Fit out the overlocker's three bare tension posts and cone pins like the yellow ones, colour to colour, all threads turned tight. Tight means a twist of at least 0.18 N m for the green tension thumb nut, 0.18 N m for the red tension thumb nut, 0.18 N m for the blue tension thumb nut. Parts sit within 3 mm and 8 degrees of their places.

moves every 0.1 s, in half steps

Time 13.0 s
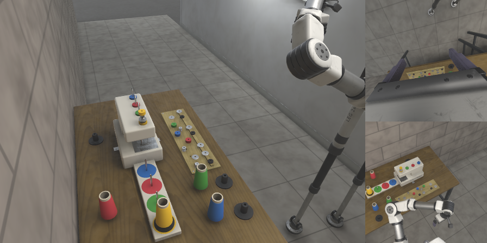C536 R615596497500600499533499406110e585576422

hold
B501499500
B504495500
B508490500
B512485500
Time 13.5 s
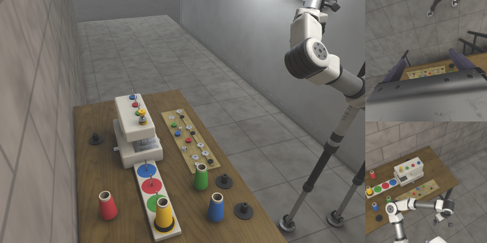C536 R613595498500600499533500406110e583576423

B515481500
B519477500
B522472500
B526468500
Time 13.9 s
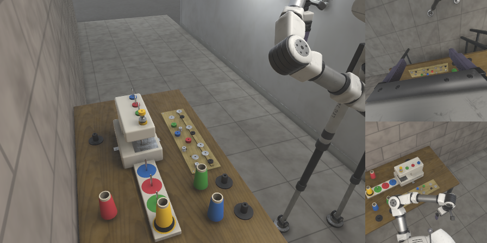C536 R603595504500600499533500406110e572576430

B528466500
B530463500
B532461501
B533459501
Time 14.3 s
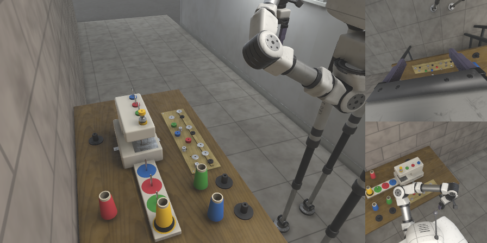C536 R585596515500600499533499406110e555576440

B534457500
B535456500
B536456500
B535457500
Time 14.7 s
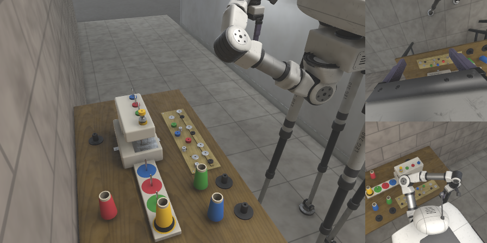C536 R564596528500600499533499406110e534576453

B534458500
B533460500
B531461500
B529464500
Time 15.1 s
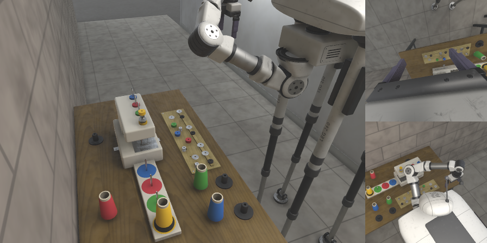C536 R545596540500600499533499406110e515576465

B527467501
B525470501
B521473500
B518478500
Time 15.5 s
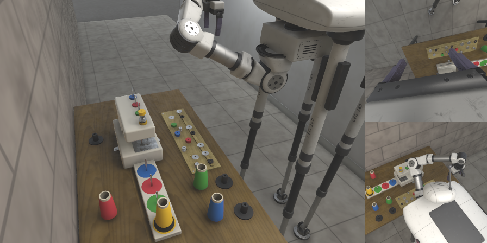C536 R530596549500600499533499406110e500576474

B514483500
B511487500
B507491500
hold
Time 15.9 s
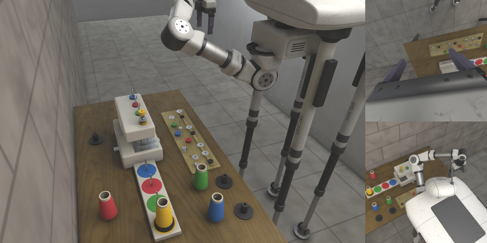C536 R523596553500600499533499406110e493576478

hold
hold
hold
hold
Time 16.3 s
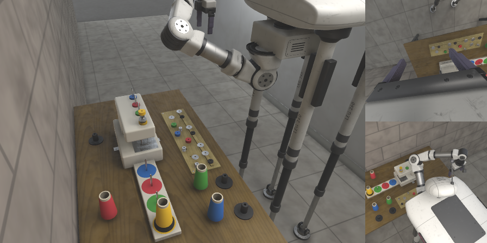C536 R524596553500600499533499406110e493576478

hold
hold
Re505492493
Re518472480
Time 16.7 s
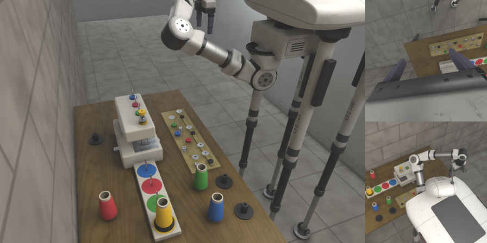C536 R524596553500600499533499406110e494575477

Re530456469
Re536450468
Re528462476
hold
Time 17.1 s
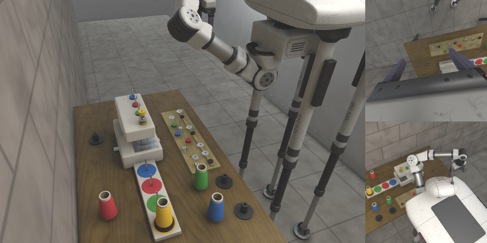C536 R524596553500600499534499406110e500566471

hold
R479508488500492500460e488520492
R458516476500484502460e479540480
R434526461498478502460e483542461
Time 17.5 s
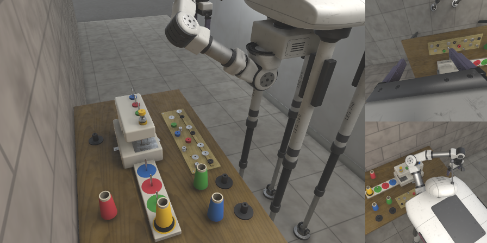C536 R518598549499600499541500409110e498570469

R418532452498472502500
R411536447499468504500
R411536445497466505460e519508435
R411536445497466505463
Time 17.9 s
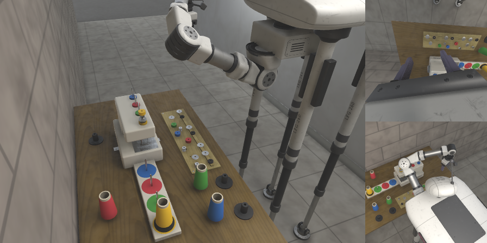C536 R499606538498600497561499421070e499576456

R411534445497466505500
R409536448497468503500
R409536448497468503500
R411536445497468503500
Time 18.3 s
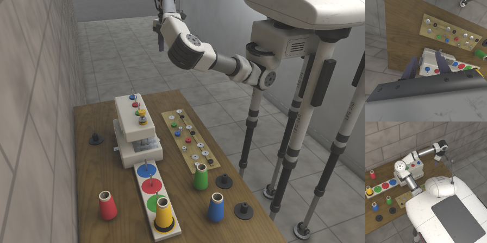C536 R479614527497600494579499438046e501579446

R411534445497466503500
R411534447497466503500
R411536447497468503500
R411536445497468503500
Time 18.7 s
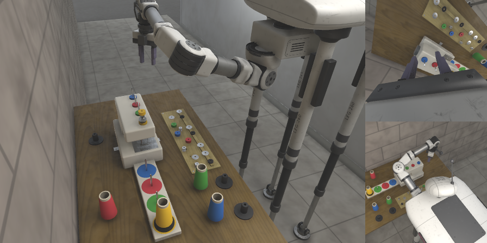C536 R460621515497600491591499460046e502583442

R411534445497468503500
R413534447497468503500
R413536449497468503500
R411536447497466503500
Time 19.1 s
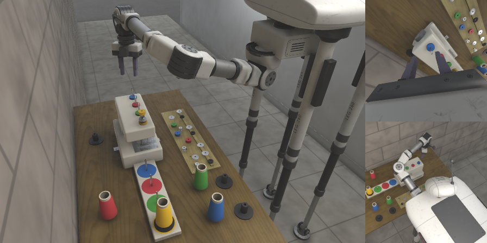C536 R441629503499599488599499483046e500587443

R411536447497468503500
R413540449497468503500
R414544453496468501500
R416550452496470501500
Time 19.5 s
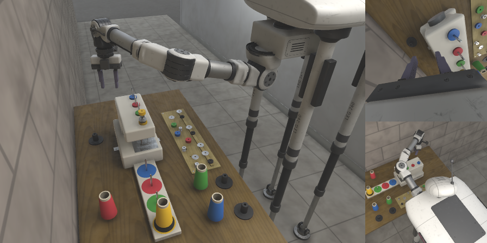C536 R422638492502599485600499508046e495591448

R421556456496472501500
R435556463498476500500
R447554471498480502500
R463562481498488502500
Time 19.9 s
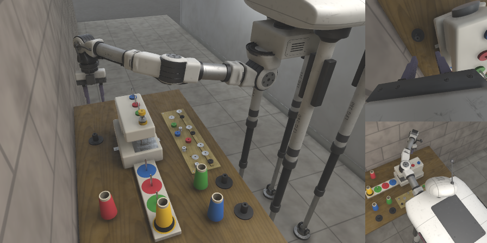C536 R409650483504599484597500525046e490599457

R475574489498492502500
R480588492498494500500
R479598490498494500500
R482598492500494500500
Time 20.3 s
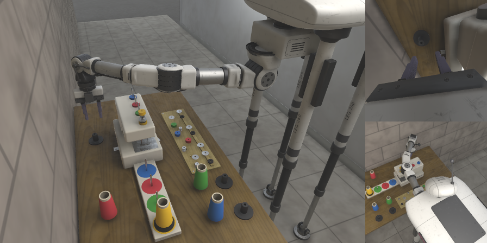C536 R405670481505598483595500530046e487609460

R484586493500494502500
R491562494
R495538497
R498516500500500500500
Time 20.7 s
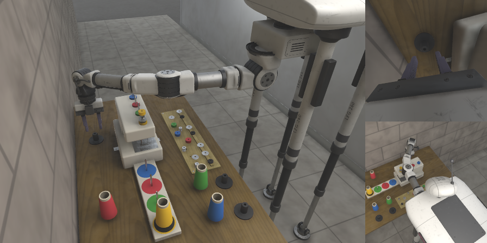C536 R403682480505599484595500532046e486616463

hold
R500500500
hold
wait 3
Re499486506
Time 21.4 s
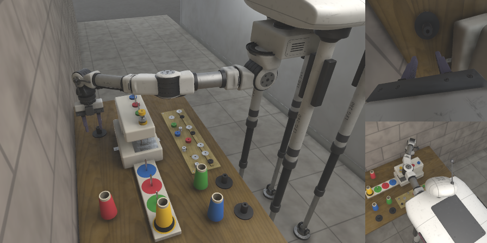C536 R403682480505598484595500532046e486617463

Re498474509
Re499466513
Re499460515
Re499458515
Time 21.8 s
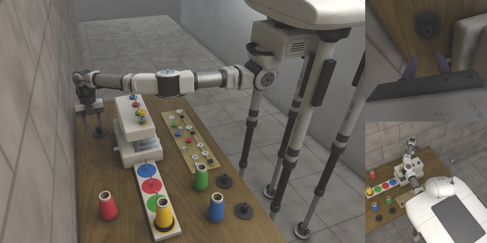C536 R403682480505598484595500532046e486616463

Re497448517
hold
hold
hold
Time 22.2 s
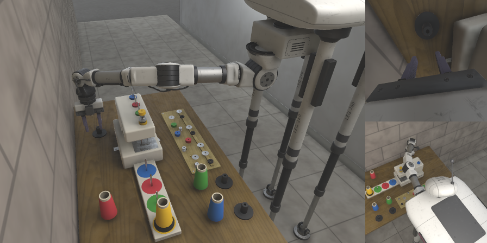C536 R403682480506598484595500532046e486609466

hold
R499500506500492500500
R499500515500482500500
R501502522500472500500
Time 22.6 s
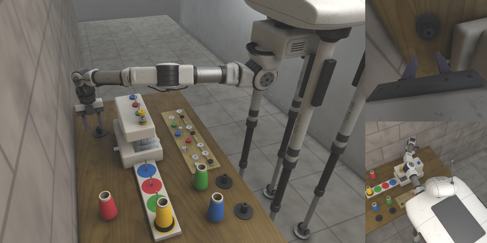C536 R403682482507598484593500538046e485610467

R500500527500464500500
R500500529500462500500
R500502529500462500500
R502502526500464500500
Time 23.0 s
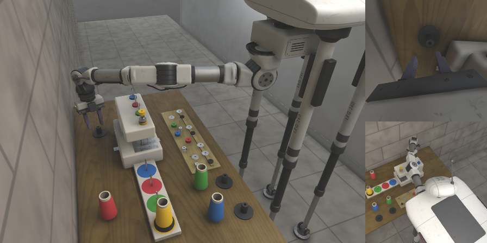C536 R403682487511598486579500562046e484613475

R501502524500470500500
R500500518500478500500
R500500510500486500500
R499500504500492500500
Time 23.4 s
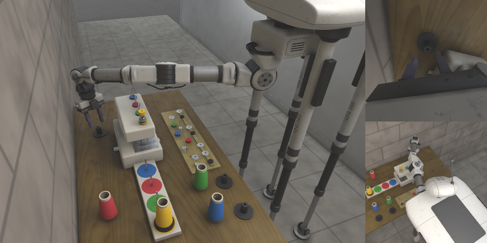C536 R403682491513598488567500575046e483615479

hold
hold
R500500500
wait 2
R501514504
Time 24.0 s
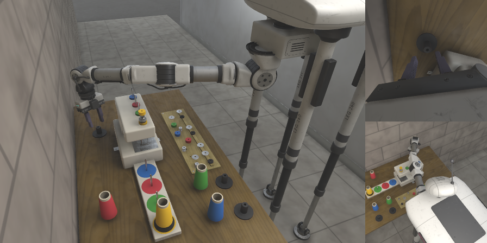C536 R403682492513598488566500575046e483615480

R501528506
R501538504
R500536502
R500528502
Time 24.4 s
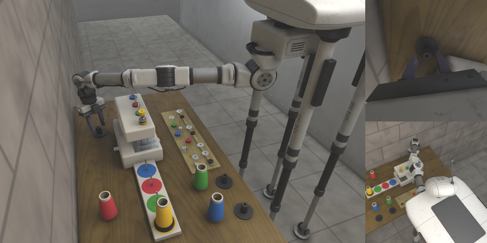C536 R403689492513598488566500575046e483619482

R498518500
R500508500
R500504500
hold
